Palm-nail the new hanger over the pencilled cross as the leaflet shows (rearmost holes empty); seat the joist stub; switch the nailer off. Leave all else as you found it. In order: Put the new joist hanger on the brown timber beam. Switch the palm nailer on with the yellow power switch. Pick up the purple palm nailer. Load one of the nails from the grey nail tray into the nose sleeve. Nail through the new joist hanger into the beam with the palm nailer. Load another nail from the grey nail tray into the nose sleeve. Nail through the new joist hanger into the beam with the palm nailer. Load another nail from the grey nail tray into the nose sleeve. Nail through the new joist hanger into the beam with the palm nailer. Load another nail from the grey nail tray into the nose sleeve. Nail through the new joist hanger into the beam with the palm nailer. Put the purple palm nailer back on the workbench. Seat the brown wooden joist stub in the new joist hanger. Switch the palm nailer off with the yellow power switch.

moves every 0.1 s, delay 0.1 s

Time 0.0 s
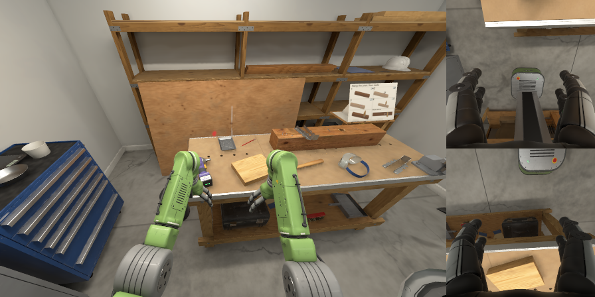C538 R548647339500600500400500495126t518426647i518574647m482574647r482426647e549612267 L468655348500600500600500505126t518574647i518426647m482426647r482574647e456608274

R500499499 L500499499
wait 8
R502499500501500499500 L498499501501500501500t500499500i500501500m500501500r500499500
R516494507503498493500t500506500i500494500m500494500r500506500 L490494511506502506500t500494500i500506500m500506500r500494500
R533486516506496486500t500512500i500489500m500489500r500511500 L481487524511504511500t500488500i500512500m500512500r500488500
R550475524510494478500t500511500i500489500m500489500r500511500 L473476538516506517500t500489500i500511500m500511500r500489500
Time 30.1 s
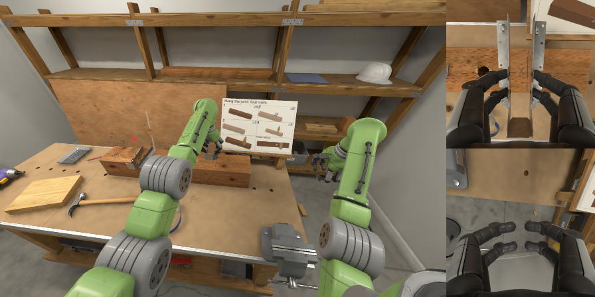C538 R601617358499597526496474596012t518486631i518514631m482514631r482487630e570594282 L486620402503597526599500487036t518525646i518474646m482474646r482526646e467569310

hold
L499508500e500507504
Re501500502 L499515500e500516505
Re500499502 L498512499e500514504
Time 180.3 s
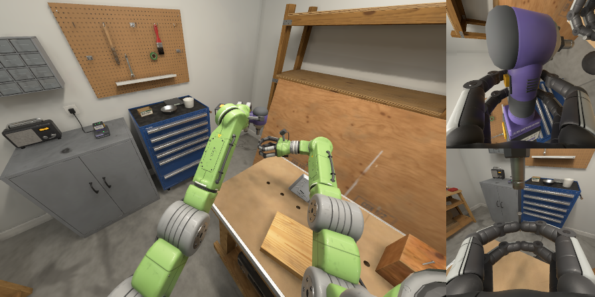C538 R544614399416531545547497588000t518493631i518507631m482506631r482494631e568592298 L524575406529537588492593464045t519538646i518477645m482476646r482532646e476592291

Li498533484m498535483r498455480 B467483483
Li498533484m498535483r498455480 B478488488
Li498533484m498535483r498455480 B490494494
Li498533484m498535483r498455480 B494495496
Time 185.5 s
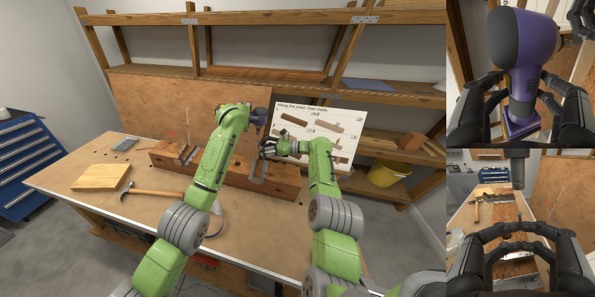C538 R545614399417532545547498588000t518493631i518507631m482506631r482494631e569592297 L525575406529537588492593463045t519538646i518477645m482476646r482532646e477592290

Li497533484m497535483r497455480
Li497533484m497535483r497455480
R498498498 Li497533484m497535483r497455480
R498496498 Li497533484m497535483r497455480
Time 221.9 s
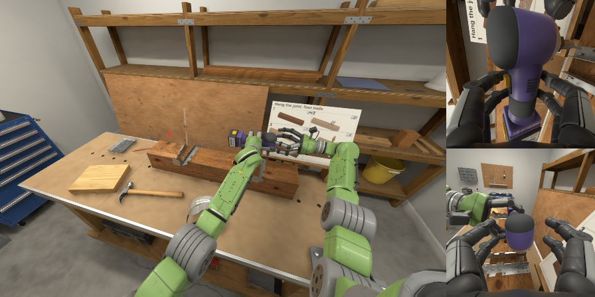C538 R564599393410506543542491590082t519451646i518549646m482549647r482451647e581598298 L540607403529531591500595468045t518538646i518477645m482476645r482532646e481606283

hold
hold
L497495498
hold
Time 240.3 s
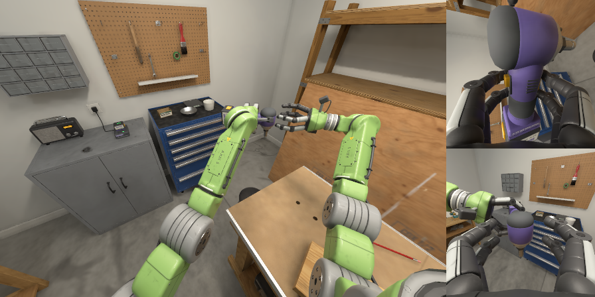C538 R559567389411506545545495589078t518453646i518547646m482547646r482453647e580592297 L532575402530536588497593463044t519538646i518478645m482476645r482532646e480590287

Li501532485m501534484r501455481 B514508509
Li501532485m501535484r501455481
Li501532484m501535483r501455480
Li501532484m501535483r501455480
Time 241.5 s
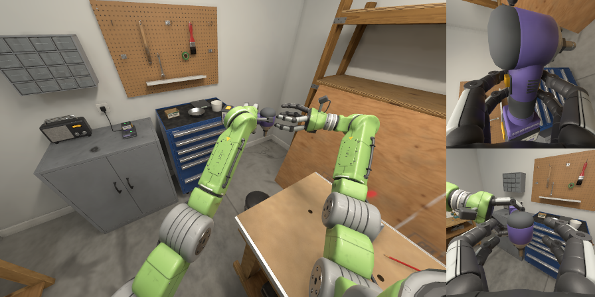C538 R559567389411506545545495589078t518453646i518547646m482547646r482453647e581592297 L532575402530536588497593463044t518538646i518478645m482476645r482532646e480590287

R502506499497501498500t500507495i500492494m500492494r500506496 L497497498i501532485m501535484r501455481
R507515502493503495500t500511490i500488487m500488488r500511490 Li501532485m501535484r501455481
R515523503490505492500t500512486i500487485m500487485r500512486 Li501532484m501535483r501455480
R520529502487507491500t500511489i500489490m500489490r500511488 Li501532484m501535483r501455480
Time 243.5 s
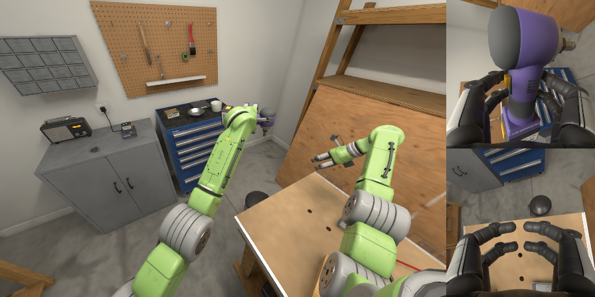C538 R610624377456583534586528543010t518486630i518512630m482512630r482488630e590587295 L532575403530536588497593463044t518538646i518478645m482476645r482532646e479590288

R524528468484509493500
R521530466483509494500
R520529464483508494500
R520527464483508494500
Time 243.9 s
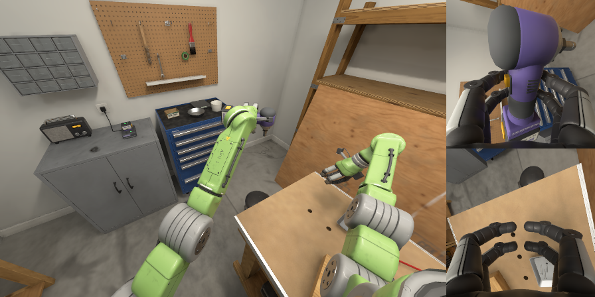C538 R623639363469594516594527521010t518487631i518513631m482513630r482487630e592589294 L532575403530536588497593463044t518538646i518478645m482476645r482532646e479590287

R521521463484509493500
R523514464485509492500
R524509464485509491500
R523507463484508491500
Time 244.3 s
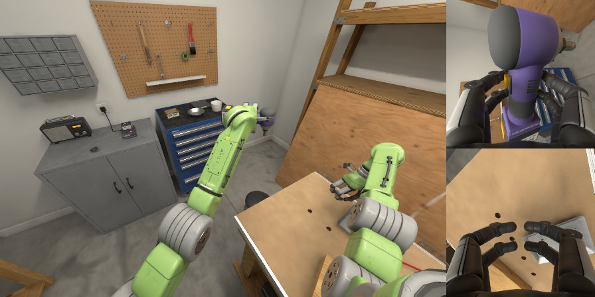C538 R633649348479598497598521503010t518487631i518513631m482513630r482487630e594591292 L532575403530536588497593463044t518538646i518478645m482476645r482532646e479590287

R522505461484508491500
R521504459485508491500
R517512463487507492500
R512522470489506494500
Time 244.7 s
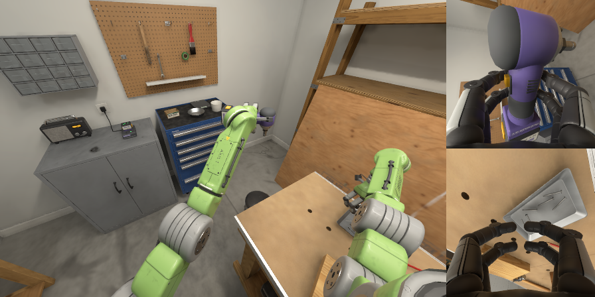C538 R642652335488597479599510489010t518487631i518513631m482513630r482487630e596591290 L531575403530536588497593463044t518538646i518478645m482476645r482532646e479590287

R506526481493503496500
R501522491
R499512497500500499500
R498503498
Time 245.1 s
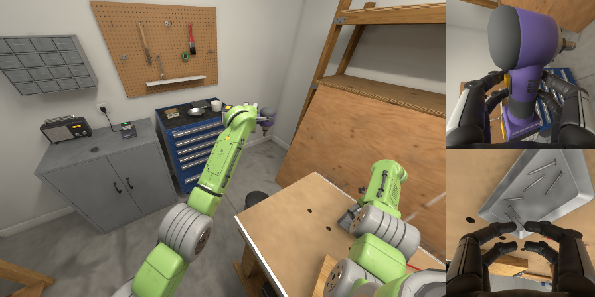C538 R647662324493594467598501481010t518487631i518513631m482513630r482487630e597597290 L531575403530536588497593463044t518538646i518478645m482476645r482532646e479590288

L498495496
hold
hold
hold
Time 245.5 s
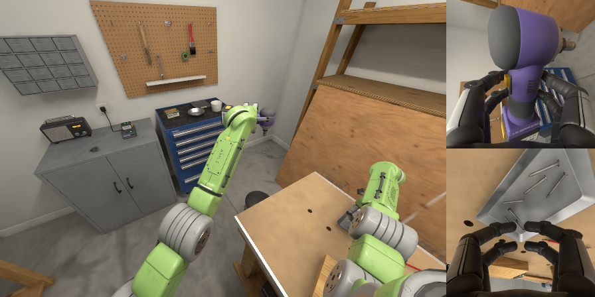C538 R647664324493594467598500481010t518487631i518513631m482513630r482487630e597598290 L532574403530536588497593463044t518538646i518478645m482476645r482532646e479590288

hold
hold
R498498498
R498498499
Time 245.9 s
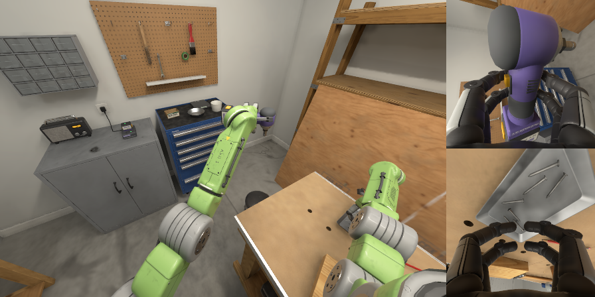C538 R647664324493594467598500481010t518487631i518513631m482513630r482487630e597598290 L532575403530536588497593463044t518538646i518478645m482476645r482532646e479590288

hold
hold
hold
R495505495500499500500
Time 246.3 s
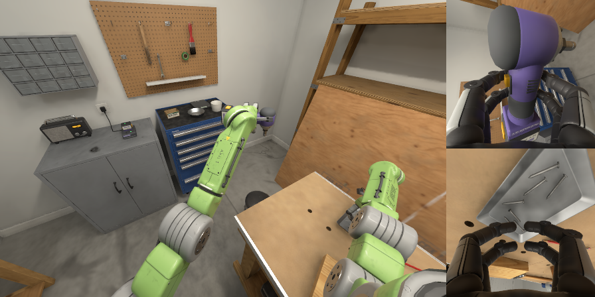C538 R647664325493594467598500481010t518487631i518513631m482513630r482487630e597597290 L532574403530536588497593463044t518538646i518478645m482476645r482532646e479590288

R491511492500498500500
R491514492500498500500
R493512494500498499500
R496510496
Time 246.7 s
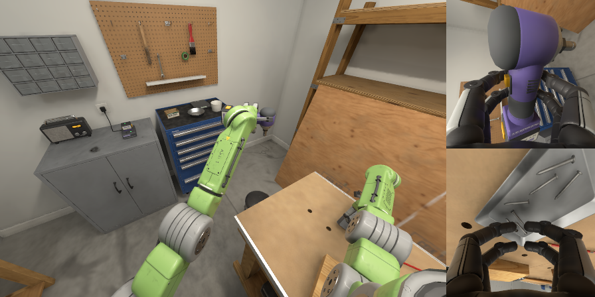C538 R645668323494594466599500483010t518487631i518513631m482513630r482487630e595601288 L532574403530536588497593463044t518538646i518478645m482476645r482532646e479590288

R497509497
hold
R499500498
hold
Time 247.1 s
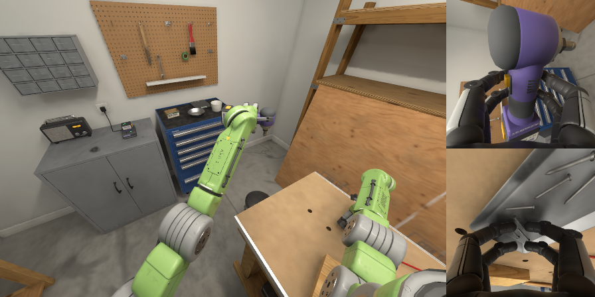C538 R645672323495594466599500484010t518487631i518513631m482513630r482487630e594604288 L532574403530536588497593463044t518538646i518478645m482476645r482532646e479590288

hold
hold
hold
R498499498
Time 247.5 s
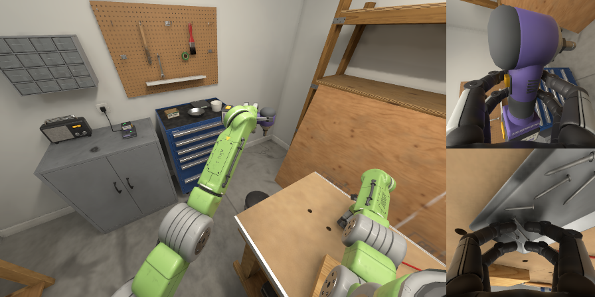C538 R645672323495594466599500484010t518487631i518513631m482513630r482487630e594604288 L532574403530536588497593463044t518538646i518478645m482476645r482532646e479590288

Rt501500500
R498500497t500503500i500497500m500498500r500502500
Rt500505500i500495500m500496500r500505500
R499499497m500495500
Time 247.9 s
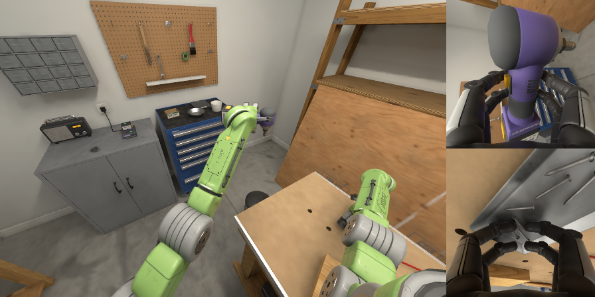C538 R645672323495594466599499484009t519488630i518512630m482513630r482487630e594604288 L532574403530536588497593463044t518538646i518478645m482476645r482532646e479590288

R499499498t500503500i500496500m500495500r500505500
Rt500503500i500495500m500495500r500505500
Rt500499500i500500501m500499500r500501500
R498500497t500500499i500498498m500498498r500502498
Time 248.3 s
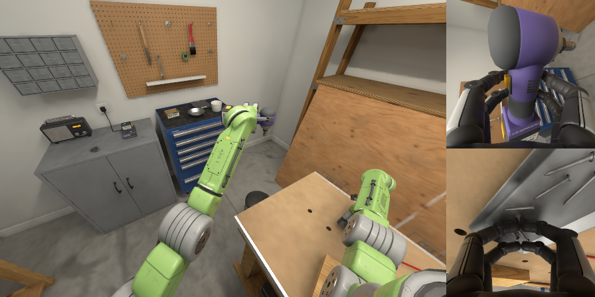C538 R645672323495594466599499484000t518493630i518507630m482507630r482493631e594604288 L532574403530536588497593463044t518538646i518478645m482476645r482532646e479590288

Rt500501498i500496497m500496497r500504497
hold
Rt500503499m500496498
hold
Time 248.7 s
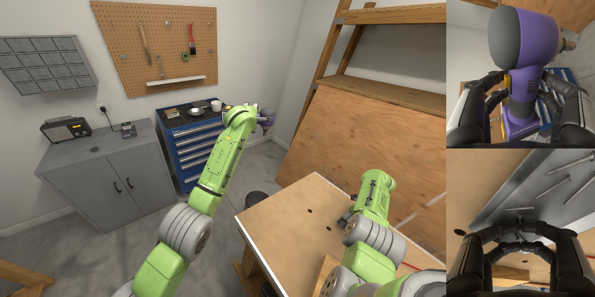C538 R645672323495594466599499484000t518492629i518507629m482506630r482494630e594604288 L532574403530536588497593463044t518538646i518478645m482476645r482532646e479590288

hold
hold
hold
R498494498
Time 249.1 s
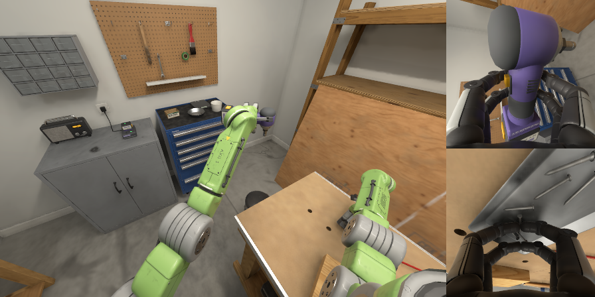C538 R645672323495594466599499484000t518492629i518507629m482506629r482494630e594604288 L532574403530536588497593463044t518538646i518478645m482476645r482532646e479590288

R498490498
R498484498t500502500i500496499m500497499e501495502
R498480498t500501500i500497499m500498499r500502499e501496502
R498474498e502493502 Lt501469491i499531486m499535483r499455480
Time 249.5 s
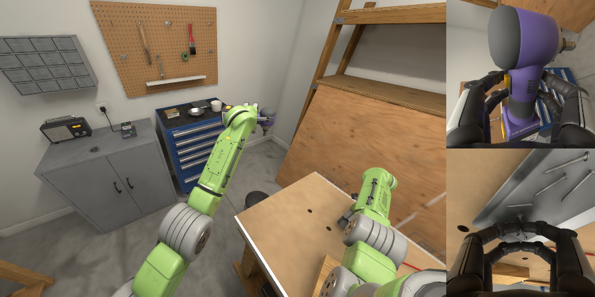C538 R644669322495594466599499484000t518493630i518507630m482506630r482494630e593603287 L532575403530536588497593463044t518538646i518478645m482476645r482532646e479590288

R499473497
R499481497
hold
hold
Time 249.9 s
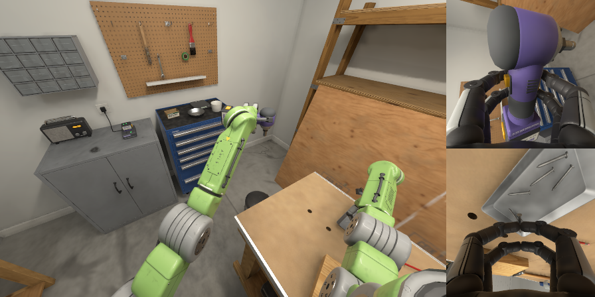C538 R645661323495594467599499484000t518492630i518507630m482506630r482494630e593600287 L532575403530536588497593463044t519538646i518478645m482476645r482532646e479590288

hold
hold
hold
hold
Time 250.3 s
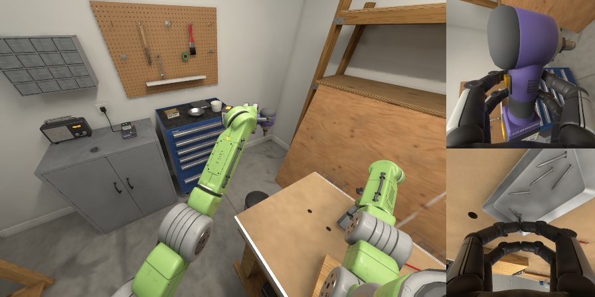C538 R644661322495594466599500484000t518492630i518507630m482506630r482494630e593600287 L532575403530536588497593463044t519538646i518478645m482476645r482532646e479590287

hold
hold
hold
R492494503503498504500t500502499r500503499
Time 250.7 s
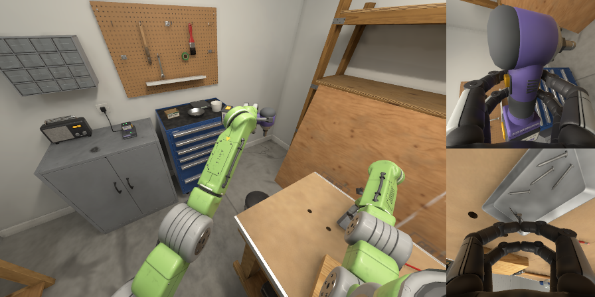C538 R645661322495594466599500484000t518492630i518507630m482506630r482494630e593600287 L532575403530536588497593463044t519538646i518478645m482476645r482532646e479590288

R484490508505495507500i500496498m500497499
R477486514508492510500e499492503
R473483517509491513500t500503498i500495497m500496498r500504498e499491504 Le501498502
R472481519510491514500i500494497m500495497r500505497
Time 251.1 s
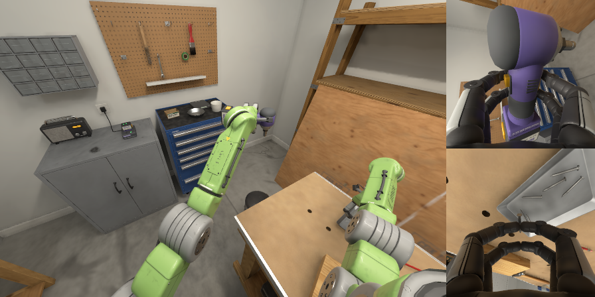C538 R639658327489595472599509491000t518492630i518507630m482506630r482494630e592597287 L532575403530536588497593463044t519538646i518478645m482476645r482532646e479590287

R472482519510491514500t500504498m500494497r500506497e501488506
R472483519510491514500t500505497i500493496m500493496r500507496
R472482520511491514500i500492495e501491506
R472481520512491513500
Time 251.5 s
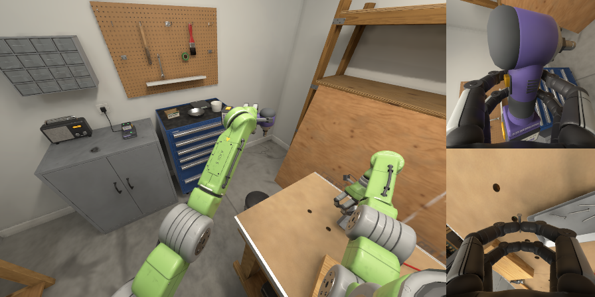C538 R627651336473595483596528507000t518493630i518507630m482506630r482494630e592593289 L532575403530536588497593463044t519538646i518478645m482476645r482532646e479590288

R471482519513491512500m500493496r500508496
R471482519514491512500e498497503
R471483518514491512500e498500504
R471483519514491511500e499500504
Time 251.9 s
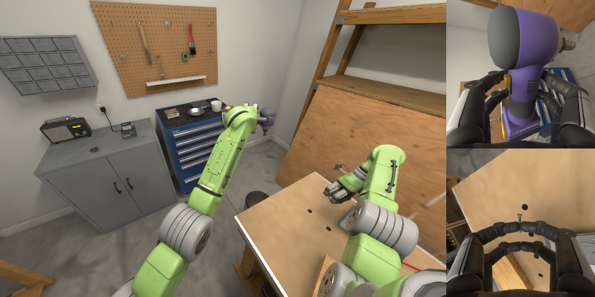C538 R615644346458591495587541527000t518493630i518507630m482506630r482494630e590589289 L532574403530536588497593463044t519538646i518478645m482476645r482532646e479590288

R472483519514492511500e498499505
R471483519515492511500e498501504
R471482519515492510500
R471483519516493509500
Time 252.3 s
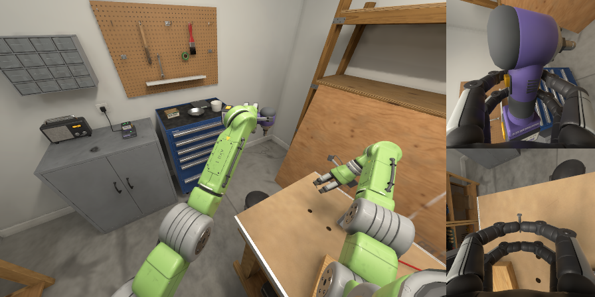C538 R605638354446584505577547544000t518493630i518507630m482506630r482494630e589589290 L532574403530536588497593463044t519538646i518478645m482476645r482532646e479590288

R472483519517494508500
R472483518517494508500
R471483518517494508500
R471483519517494508500
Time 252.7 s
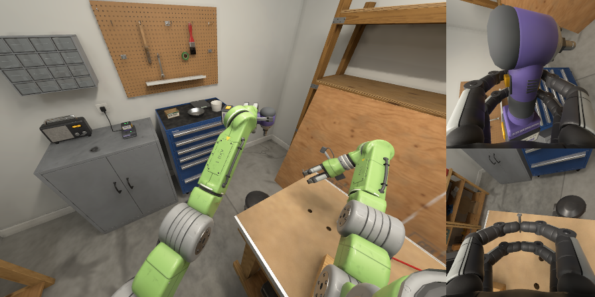C538 R591630365434573519564542564000t518493630i518507630m482506630r482494630e586592291 L532574403530536588497593463044t519538646i518478645m482476645r482532646e479590288

R471483519517494508500
R472483519518495507500
R471484519519496506500
R471484518519497506500
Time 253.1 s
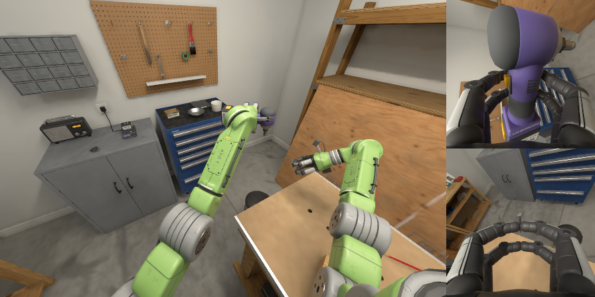C538 R579623374425560529554531578000t518493630i518507630m482506630r482494630e583597292 L532574403530536588497593463044t519538646i518478645m482476645r482532646e479590288

R471483518519498506500
R471483519519498506500
R470484520519498505500
R466487520515498504500
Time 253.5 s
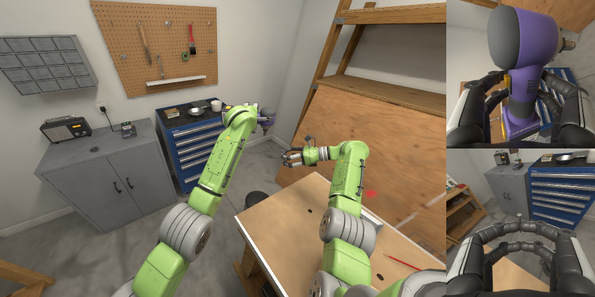C538 R567616384419544539549512586000t518493630i518507630m482506630r482494630e579603293 L532574402530536588497593463044t519538646i518478645m482476645r482532646e479590288

R463489520511499503500
R468492516507500502500
R477496509503500501500
R488498503
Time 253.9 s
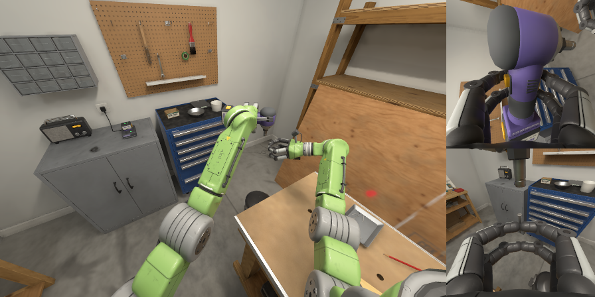C538 R555612392417534544546500589000t518493630i518507630m482506630r482494630e574606295 L532574402530536588497593463044t519538646i518478645m482476645r482532646e479590288

Rt500504498i500494497m500495498r500505498
R499498497t500502499i500496498m500497499r500503499
hold
hold
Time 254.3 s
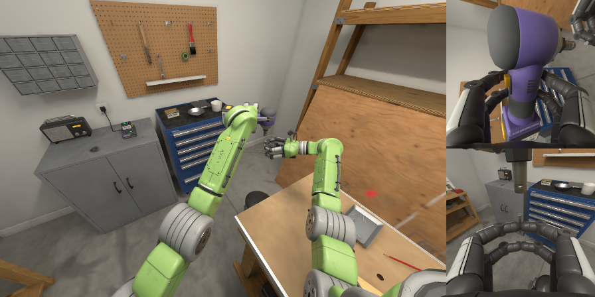C538 R551612394416533544546499589000t518493631i518507631m482506630r482494630e573606296 L532574402530536588497593463044t519538646i518478645m482476645r482532646e479590288

Rt500503498
B497498499
B489494494
B477488487
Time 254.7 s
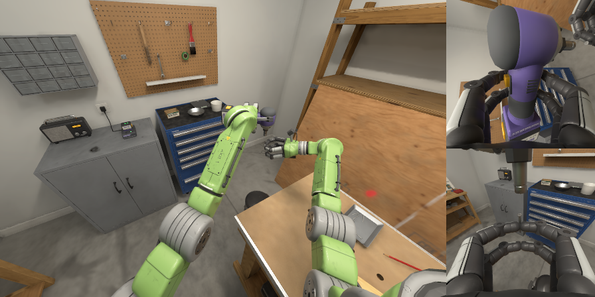C538 R551612394416533544546499589000t518493631i518507631m482506630r482494631e573606296 L532574402530536588497593463044t519538646i518478645m482476645r482532646e480590287

B466482481
B456477476
B448473472
B444471469
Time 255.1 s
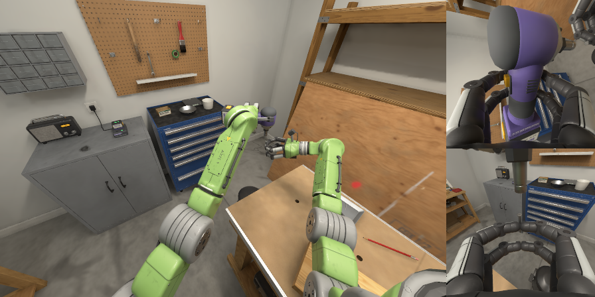C539 R552612392417533544547500589000t518493631i518507631m482506630r482494631e574606293 L532574401531536588498593463044t519538646i518478645m482476645r482532646e481590285

B443471469
B445472470
B450474472
B458478476
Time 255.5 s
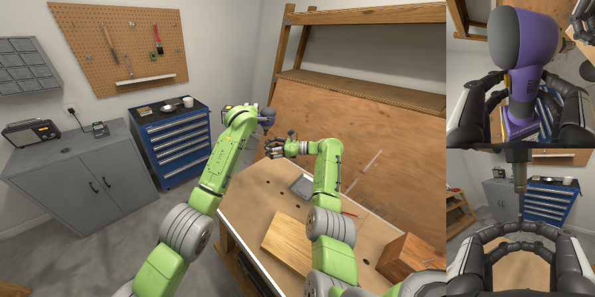C538 R550611394416532544546499589000t518493631i518507631m482506630r482494631e571606297 L532574403530536588497593463044t519538646i518478645m482476645r482532646e478590288

B467483482
B478488488
B489494494
B493495496
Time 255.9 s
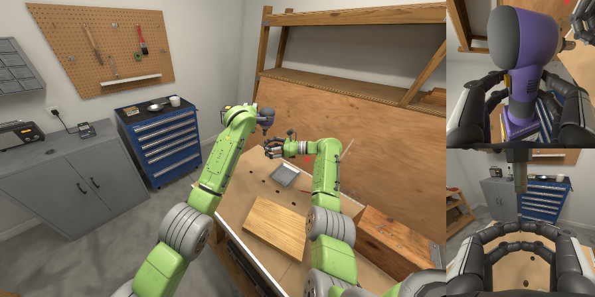C538 R550611395416532544546499589000t518493631i518507631m482506630r482494631e572606297 L531574403530536588497593463044t519538646i518478645m482476645r482532646e479590289

B488489492
B477480486
B466472480
B458465475
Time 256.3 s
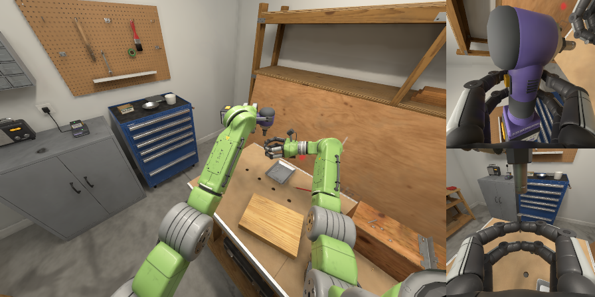C539 R552612393417534544546500589000t518493631i518507631m482506630r482494631e576606292 L532576402530537588498593462044t519538646i518478645m482476645r482532646e483589284

B452461471
B450459470
Re500505506 B450460471
B454463473
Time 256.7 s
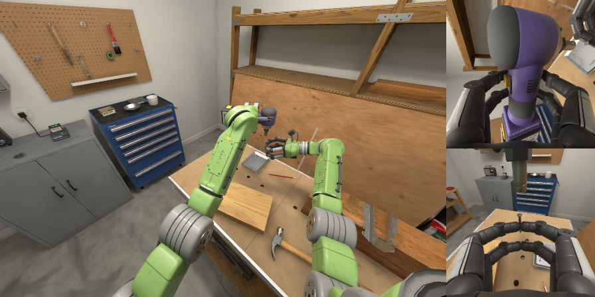C538 R551611394416532544547499589000t518493631i518507631m482506630r482494631e571607297 L532574402530536588497593464044t519538646i518478645m482476645r482532646e478590288

B460468476
Re501506502 B468473480
B477480485
B487489492
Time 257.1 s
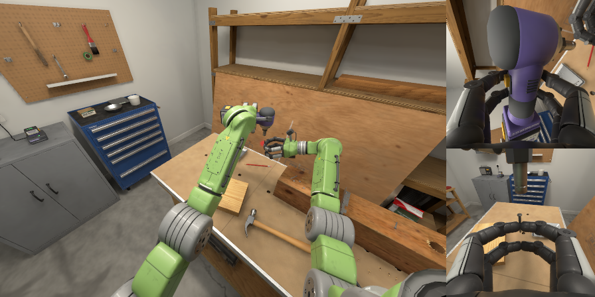C538 R550612395416532544546499589000t518493631i518507631m482506630r482494631e572608297 L531574403530536588497593463044t519538646i518478645m482476645r482532646e478590289

B494494496
B492491494
B485481488
B476470482
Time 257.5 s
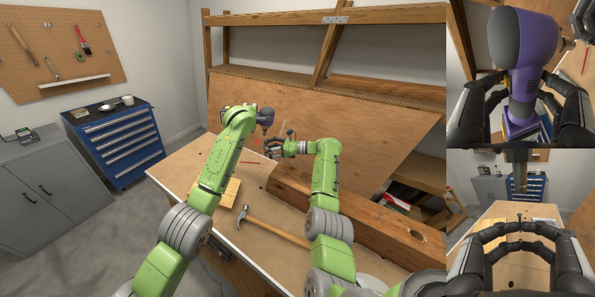C538 R550612395416533544546499589000t518493631i518507631m482506630r482494631e573608297 L531575403530536588498593463044t519538646i518478645m482476645r482532646e480590288

B469461476
B463455472
B459451469
B459450470
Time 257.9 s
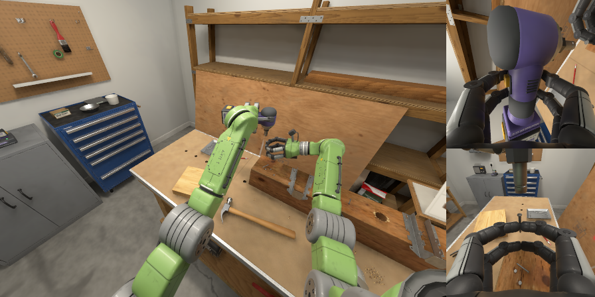C538 R552611393417533544547499588000t518493631i518507631m482506630r482494631e574608295 L533574401531536588497593463044t519538646i518478645m482476645r482532646e481590286

B461453471
B465458474
B471464477
B478472482
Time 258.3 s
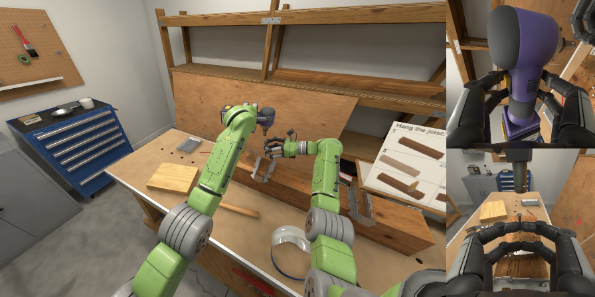C538 R550612394416532544546500589000t518493631i518507631m482506630r482494631e571608297 L531574403530536588497593463044t519538646i518478645m482476645r482532646e478590288

B485482488
B493491495
B496493496
B493486492
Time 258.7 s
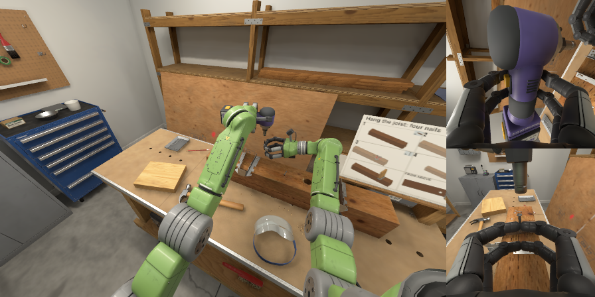C538 R550612395416532544547499589000t518493631i518507631m482506630r482494631e571608298 L531574403530536588497593463044t519538646i518478645m482476645r482532646e477590289

B488475486
B482464481
B477456476
B474450472
